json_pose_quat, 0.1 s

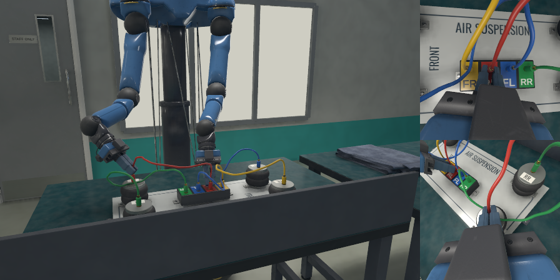R 577 -309 145, 47 57 -67, 77 -64 0, 6. L 617 -31 75, 58 -11 -81, -18 -98 1, 13. Base. Camera 1607 -361 499, -92 31 -24, 32 95 -1
{"right": {"position": [0.577, -0.309, 0.145], "rotation": [0.173, -0.828, -0.386, -0.366], "gripper": 0.006}, "left": {"position": [0.617, -0.031, 0.075], "rotation": [0.030, 0.947, -0.084, 0.310], "gripper": 0.013}, "base": [0.000, 0.000, 0.000]}

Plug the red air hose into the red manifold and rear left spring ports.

{"right": {"position": [0.580, -0.311, 0.141], "rotation": [0.176, -0.830, -0.385, -0.363], "gripper": 0.008}, "left": {"position": [0.621, -0.033, 0.072], "rotation": [0.029, 0.948, -0.084, 0.306], "gripper": 0.000}}
